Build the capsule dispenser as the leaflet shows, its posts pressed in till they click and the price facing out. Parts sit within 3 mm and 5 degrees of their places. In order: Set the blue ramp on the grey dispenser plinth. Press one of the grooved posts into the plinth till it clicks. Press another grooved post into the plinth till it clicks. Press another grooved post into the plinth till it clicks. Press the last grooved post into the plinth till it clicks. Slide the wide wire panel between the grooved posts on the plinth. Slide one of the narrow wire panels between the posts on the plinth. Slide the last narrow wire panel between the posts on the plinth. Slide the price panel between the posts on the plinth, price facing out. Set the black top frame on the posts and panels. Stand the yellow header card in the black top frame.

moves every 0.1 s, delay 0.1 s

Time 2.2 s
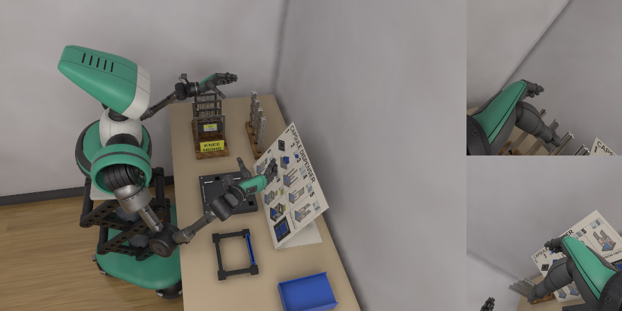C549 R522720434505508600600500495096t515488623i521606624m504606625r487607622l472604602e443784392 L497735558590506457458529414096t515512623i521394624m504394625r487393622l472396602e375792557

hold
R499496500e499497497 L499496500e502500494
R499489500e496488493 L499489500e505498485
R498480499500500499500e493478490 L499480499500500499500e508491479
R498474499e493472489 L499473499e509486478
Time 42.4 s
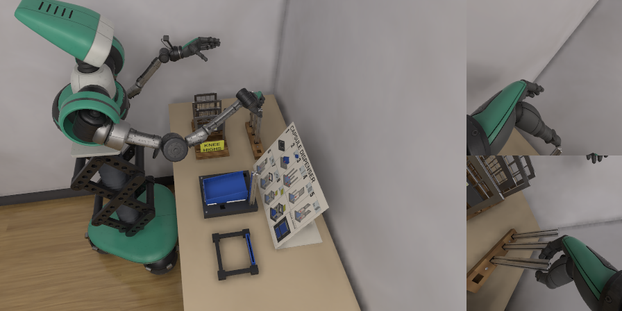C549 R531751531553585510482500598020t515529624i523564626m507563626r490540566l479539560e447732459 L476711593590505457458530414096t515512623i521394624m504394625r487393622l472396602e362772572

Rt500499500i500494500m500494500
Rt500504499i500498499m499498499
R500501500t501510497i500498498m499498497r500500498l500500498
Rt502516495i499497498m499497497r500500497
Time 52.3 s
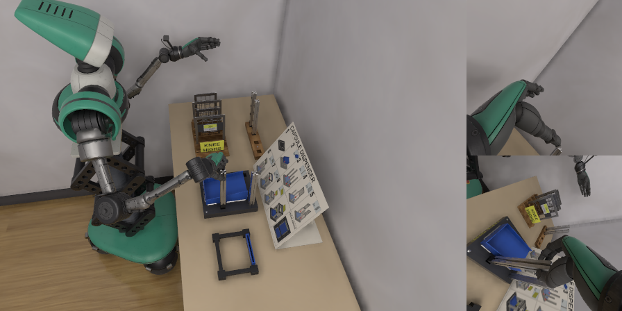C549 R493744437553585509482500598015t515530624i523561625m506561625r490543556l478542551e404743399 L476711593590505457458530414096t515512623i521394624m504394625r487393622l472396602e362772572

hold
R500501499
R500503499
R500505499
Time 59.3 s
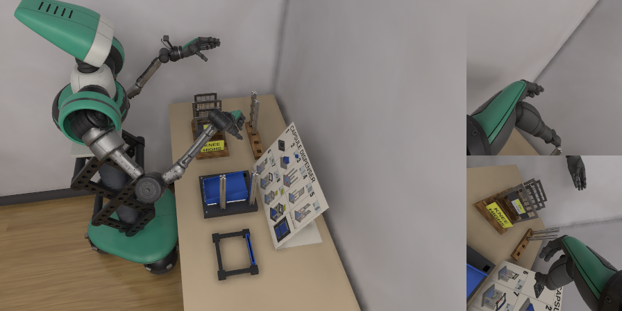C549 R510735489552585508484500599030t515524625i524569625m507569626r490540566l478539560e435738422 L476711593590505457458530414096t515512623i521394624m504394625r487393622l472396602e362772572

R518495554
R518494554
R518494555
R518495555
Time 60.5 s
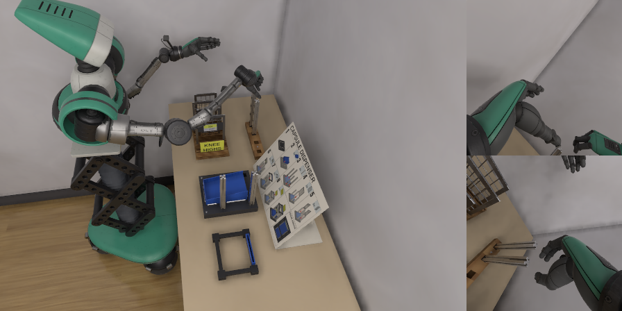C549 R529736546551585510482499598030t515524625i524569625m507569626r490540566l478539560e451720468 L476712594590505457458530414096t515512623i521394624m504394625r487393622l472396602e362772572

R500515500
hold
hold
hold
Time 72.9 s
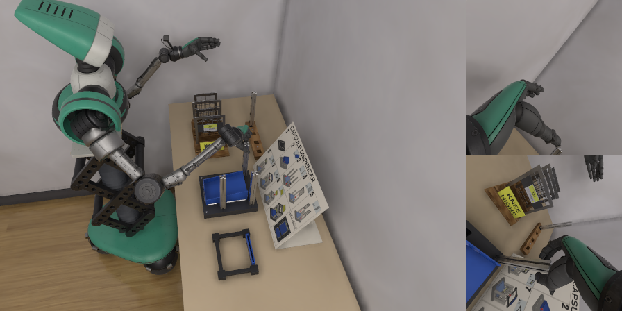C549 R516750479552585506482504598030t515524624i523569625m507569625r490541560l478540555e431740419 L476711593590505457458530414096t515512623i521394624m504394625r487393622l472396602e362772572

R500476500r500499505l501499504
R499478500r500500504
R499483500m499500500r500500502
R500488500
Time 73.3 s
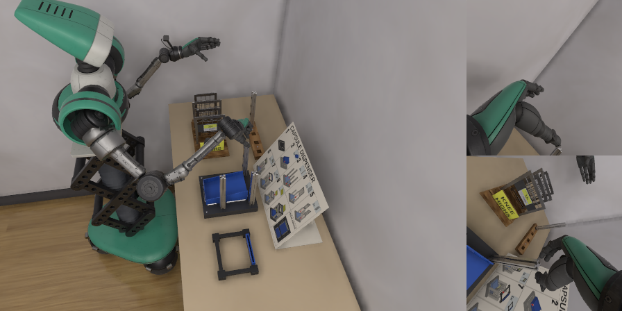C549 R516741479552585506482504598030t515524624i523569625m507570625r490540565l479539559e434737420 L476711593590505457458530414096t515512623i521394624m504394625r487393622l472396602e362772572

hold
R500498500
hold
hold
R501498511
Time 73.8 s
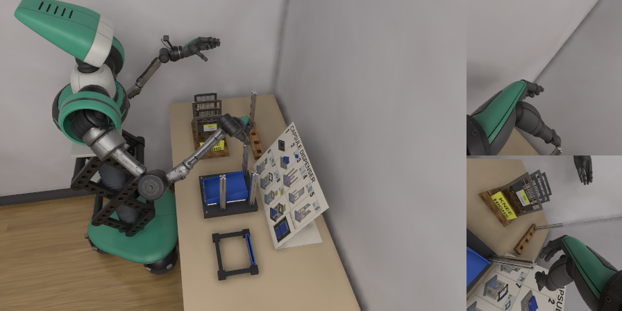C549 R516740479552585506482504598030t515524624i523569625m506570625r490540566l479539559e435737420 L476711593590505457458530414096t515512623i521394624m504394625r487393622l472396602e362772572

R503497525
R505495540
R506495550
R506493556501500500500
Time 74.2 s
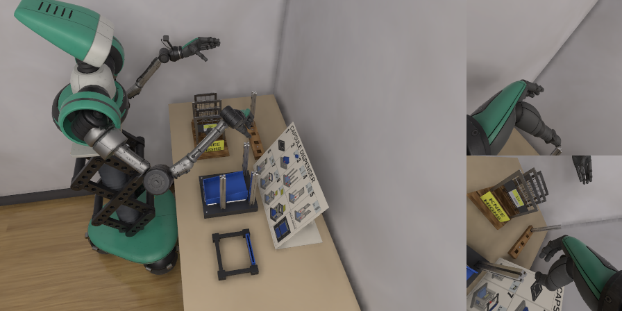C549 R518738494552585506482504598030t515524624i523569625m506570625r490540566l479539559e440735428 L476711593590505457458530414096t515512623i521394624m504394625r487393622l472396602e362772572

R506493557
R506493557502500499500
R506493557
R507493557
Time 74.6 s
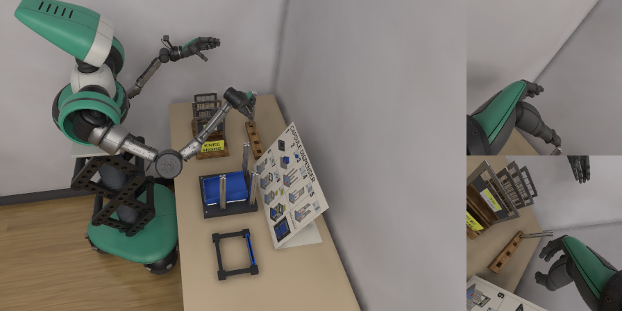C549 R520736517552585508482502598030t515524624i523569625m506570625r490540566l479539559e447732444 L476711593590505457458530414096t515512623i521394624m504394625r487393622l472396602e362772572

R507493558501500500500
R506493558502500500500
R506493557
R506493556
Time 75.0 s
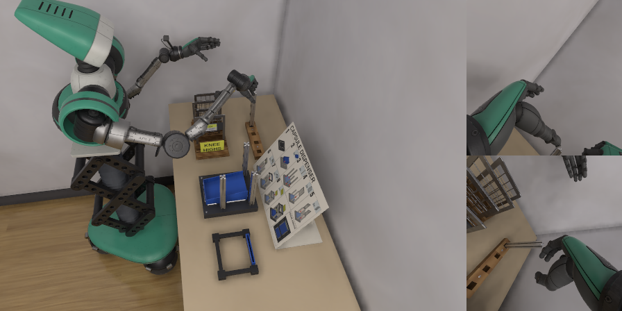C549 R523733541551585509482501598030t515524624i523569625m506570625r490540566l479539559e450724462 L476711593590505457458530414096t515512623i521394624m504394625r487393622l472396602e362772572

R505495555
R504504545501500499500e499476531
R503515532e499483516
R503522515502500500500e500495503
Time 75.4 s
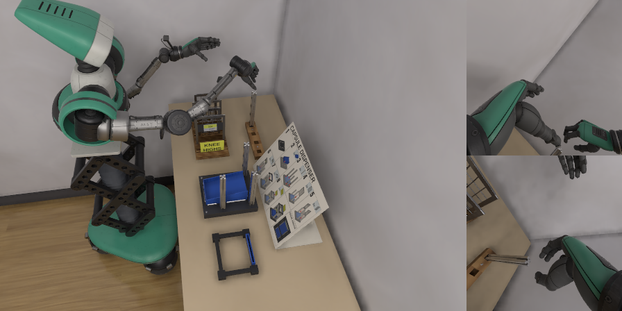C549 R525734560552585508482501598030t515524624i523569625m506570625r490540566l479539559e450714476 L476712594590505457458530414096t515512623i521394624m504394625r487393622l472396602e362772572

R502522504e500503497
R501515498e501505495
hold
hold
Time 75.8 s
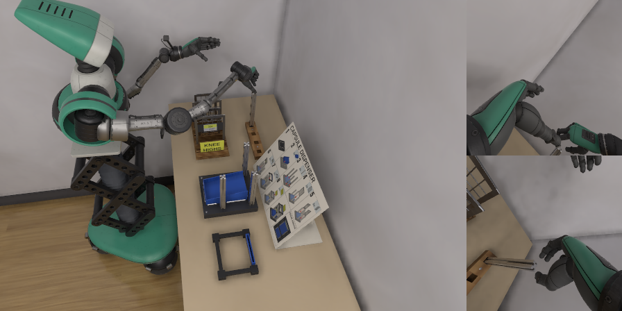C549 R526740561552585510482500598030t515524624i523569625m506570625r490540566l479539559e450714475 L476711593590505457458530414096t515512623i521394624m504394625r487393622l472396602e362772572

hold
R500508499
R501516498500500499500
R501522498
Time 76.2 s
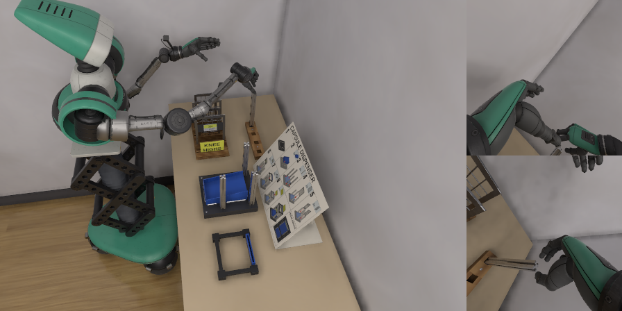C549 R526744560552585510482500598030t515524624i523569625m506570625r490540566l479539559e450716474 L476711594590505457458530414096t515512623i521394624m504394625r487393622l472396602e362772572

R500521499t500501500i500498500m500498500
R500520500t500503500i500496500m500496500
R500515500m500496500
R500509500t500503500i500496500m500495500
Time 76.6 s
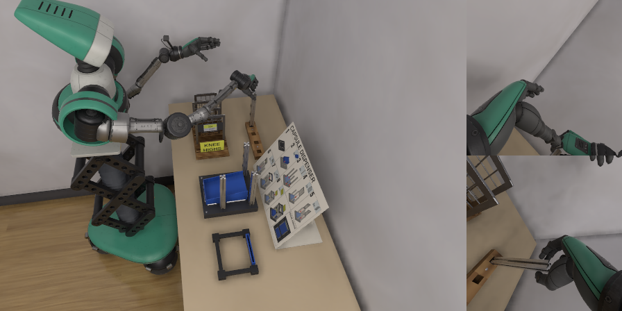C549 R526752560552585510482500598024t515527624i523566625m506566625r490540566l479539559e449720474 L476711593590505457458530414096t515512623i521394624m504394625r487393622l472396602e362772572

Rt500503500i500496500m500495500
R500500500i500496500m500495500
Rt500503500i500496500m500495500
Rt500498500i500495500m500498500
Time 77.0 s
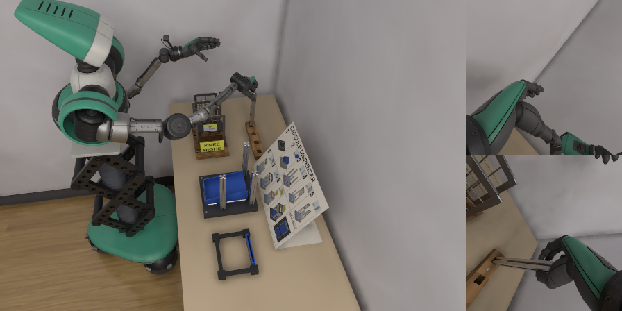C549 R526752560553585510482500598018t515528624i524562625m506561625r490540566l479539559e449720474 L476711593590505457458530414096t515512623i521394624m504394625r487393622l472396602e362772572

Rt500501500i500499500
Rt500507498i500499499m500498498r500500499l500500499
Rt501514497i499498499m500495498r500500497l500500497
Ri499496499m500495498l501500497
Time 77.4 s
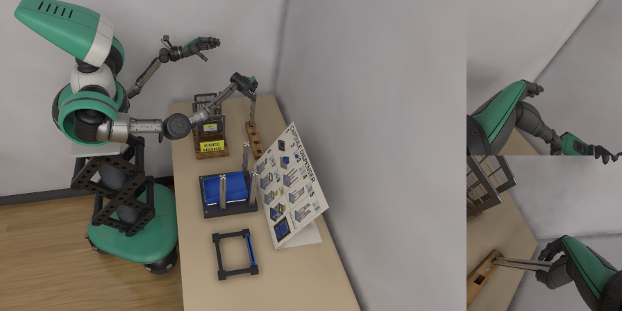C549 R526753560552585510482500598016t515530624i524561625m506560625r490540564l479539558e449720474 L476711593590505457458530414096t515512623i521394624m504394625r487393622l472396602e362772572

Rt501512497i499494498m500494498r500500497
R500499500i499492497m500493497r500500497l501501497
R500491500t500509498i499494498m500494498
R499481500t500507498i500495499m500495498r500500497l500500498
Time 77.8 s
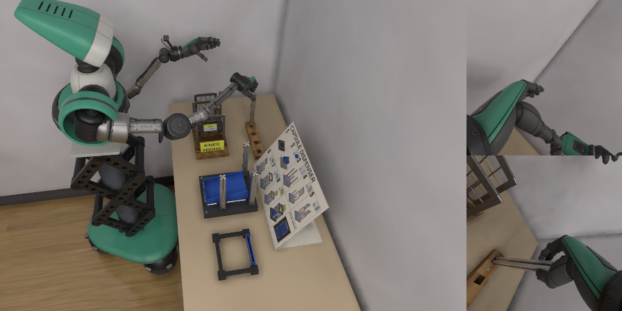C549 R526752560552585510482500598015t516530624i523561625m506560625r490540561l479540555e449720474 L476712593590505457458530414096t515512623i521394624m504394625r487393622l472396602e362772572

R499472499t500508498r500501497l500500498
R498471496l500500498
R493477486i499496499l500501498
R488485473t501510497i499495498r499501498
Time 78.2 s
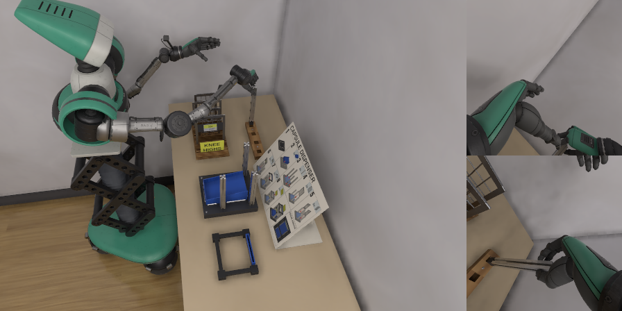C549 R525741558553584510482500598016t515529624i524561626m507560625r491541558l479540552e450717471 L476711594590505457458530414096t515512623i521394624m504394625r487393622l472396602e362772572

R483493460t501511497m499495498l500501499
R479496451500499500500t501512497i499494498m499494498r499501499l500501499e499519446
R476498447r500502499e495517443
R475498446
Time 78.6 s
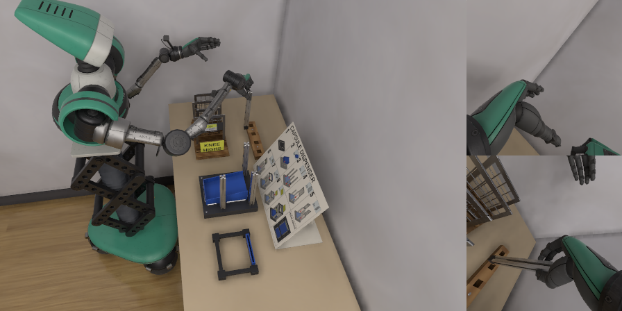C549 R517739540553584511481500598015t516530624i524561625m506560625r490542556l478541551e450725450 L476711593590505457457530414096t515512623i521394624m504394625r487393622l472396602e362772572

R475498447499499501500
R476498447
R476499447499498501500
R476499447
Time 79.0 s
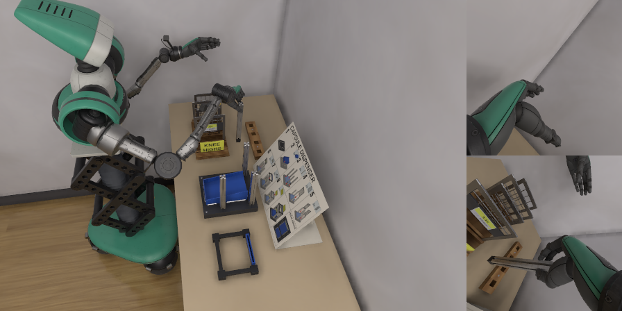C549 R507738518553584511480500598015t516530624i524561625m506560625r490543556l478541551e443730429 L476711594590505457457530414096t515512623i521394624m504394625r487393622l472396602e361772572

R475498447
R475498447500499500500
R475498447
R476498448500499501500
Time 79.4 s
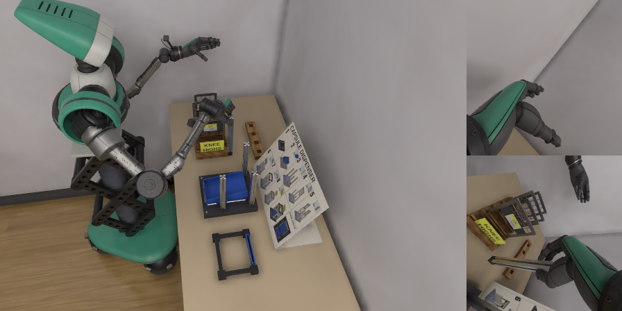C549 R496737497553584512478500598015t516530624i524561625m506560625r490543556l478541551e431729409 L476711593590505457457530414096t515512623i521394624m504394625r487393622l472396602e361772572

R477498448
R478500450499499501500
R481505460
R486512471e468475473
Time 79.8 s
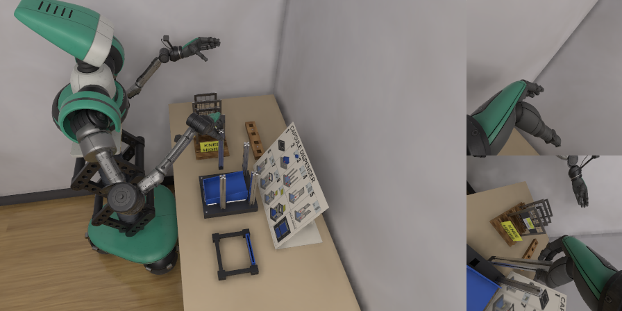C549 R487738477553584512477500597015t516530624i524561625m506560625r490543556l478541551e415722393 L476711593590505457457530415096t515512623i521394624m504394625r487393622l472396602e361772572

R492517483500499500500
R497518493
R500511498
R500504500500500501500
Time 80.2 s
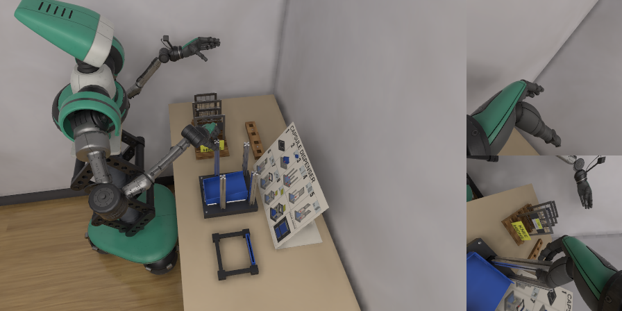C549 R485744473552584512476500597015t516530624i524561625m506560625r490543556l478541551e409717388 L476711593590505457458530414096t515512623i521394624m504394625r487393622l472396602e362772572

hold
hold
hold
R500500500
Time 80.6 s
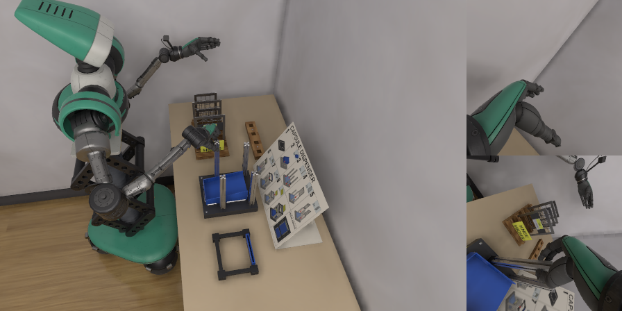C549 R485744473552585512477500597015t516530624i524561625m506560625r490543556l478541551e409717388 L476711593590505457458530414096t515512623i521394624m504394625r487393622l472396602e362772572

R501501501
R501501502500499500500
R501501503
R500501503500499500500
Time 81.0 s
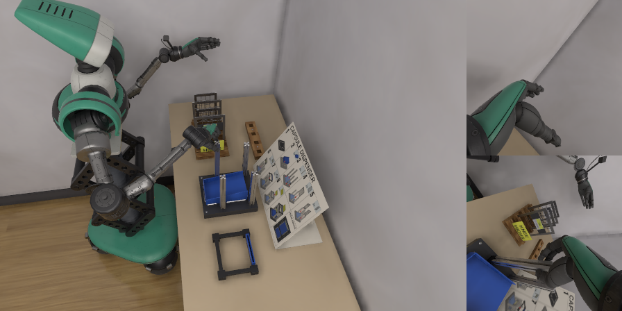C549 R486745474552585513476500597015t516530624i524561625m506560625r490543556l478541551e410718389 L476711593590505457458530414096t515512623i521394624m504394625r487393622l472396602e362772572

R500501502500499500500
R500501501
R500503501
R500505501
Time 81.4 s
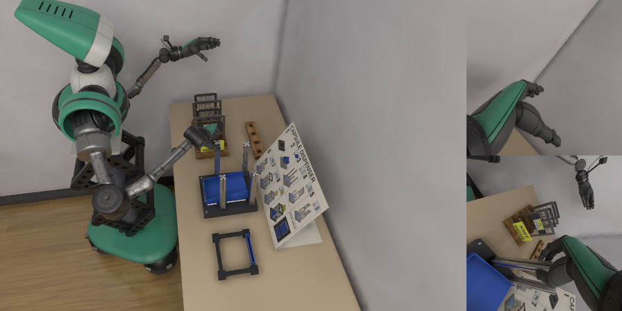C549 R486746474552585513475500597015t516530624i524561625m506560625r490543556l478541551e410719390 L476711593590505457458530414096t515512623i521394624m504394625r487393622l472396602e362772572

R500505500
R500506500
R500499500
hold
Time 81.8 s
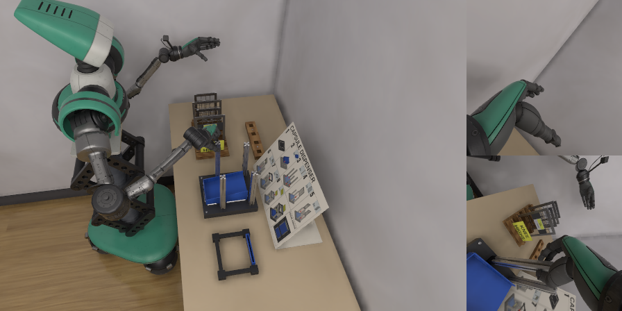C549 R486746474552584513475500597015t515530624i524561625m506559625r490543556l478541551e410720390 L476711593590505457458530414096t515512623i521394624m504394625r487393622l472396602e362772572

hold
hold
hold
hold
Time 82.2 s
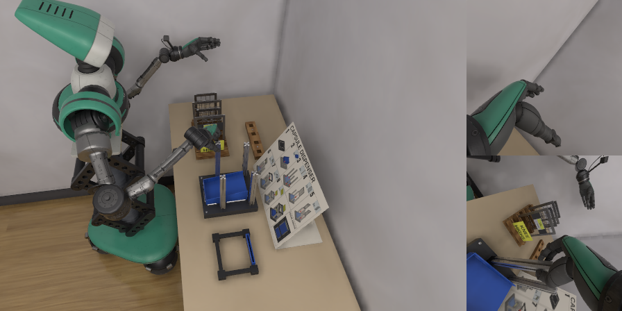C549 R486746474552585513475500597015t516530624i524561625m506559625r490543556l478541551e410720390 L476711593590505457458530414096t515512623i521394624m504394625r487393622l472396602e362772572

R499497500
R500496500
R500495500
R500495500
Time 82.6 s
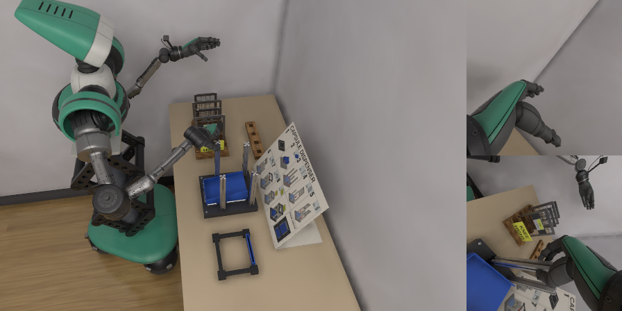C549 R486745474552585513475500597015t516530624i524561625m506559625r490543556l478541551e410720390 L476711593590505457458530414096t515512623i521394624m504394625r487393622l472396602e362772572

R499496500
hold
hold
R500499500t500512497
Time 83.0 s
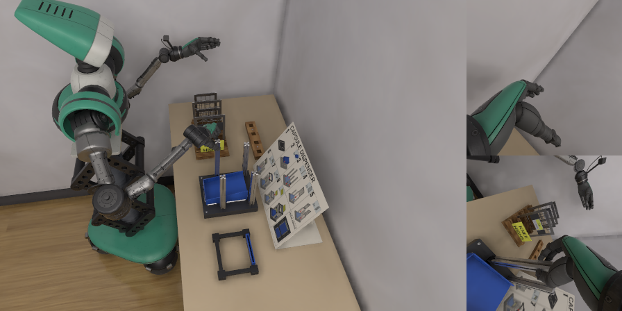C549 R486744474552585514475500597015t516530624i524561625m506559625r490543556l478541551e410719390 L476711593590505457458530414096t515512623i521394624m504394625r487393622l472396602e362772572

hold
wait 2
R500500500
R500500500500499500500
R501501499
